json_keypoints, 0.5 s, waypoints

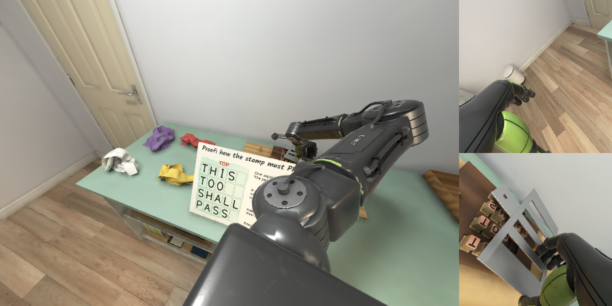R 19 -745 92, -37 9 -92, -13 -99 -4, 62, tips 14 10 124, 21 86 125, 4 88 125, -13 81 121, -28 82 109. L 524 267 374, 0 0 -100, -100 0 0, 96, tips 15 12 123, 21 -106 124, 4 -106 125, -13 -107 122, -28 -104 102. Base. Head -60 40. Camera 63 -76 613, 38 -66 -65, -87 -50 0
{"right": {"points": [63.7, -755.3, 203.4, 24.5, -704.5, 94.1, 13.8, -785.5, 90.8], "thumb": [14.4, 10.1, 123.9], "index": [20.9, 86.0, 125.2], "middle": [3.5, 87.8, 125.0], "ring": [-12.9, 80.9, 121.4], "little": [-27.6, 82.3, 109.0]}, "left": {"points": [524.5, 266.9, 494.4, 466.3, 266.9, 374.5, 582.3, 266.8, 374.3], "thumb": [15.1, 12.0, 123.1], "index": [21.1, -105.7, 124.2], "middle": [4.0, -106.2, 125.3], "ring": [-12.5, -106.9, 121.5], "little": [-28.1, -104.4, 102.2]}, "base": [0.0, 0.0, 0.000], "head": [-1.052, 0.701]}

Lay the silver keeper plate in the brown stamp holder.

{"right": {"points": [89.8, -745.2, 195.0, 40.4, -713.6, 85.0, 49.7, -780.3, 82.3], "thumb": [16.3, 33.0, 121.3], "index": [20.3, 73.0, 124.4], "middle": [3.8, 77.8, 123.8], "ring": [-12.9, 81.9, 121.4]}, "left": {"points": [524.1, 267.4, 494.7, 465.8, 267.3, 374.8, 581.8, 267.2, 374.5]}, "base": [-0.3, 0.0, 0.000], "head": [-1.050, 0.700]}
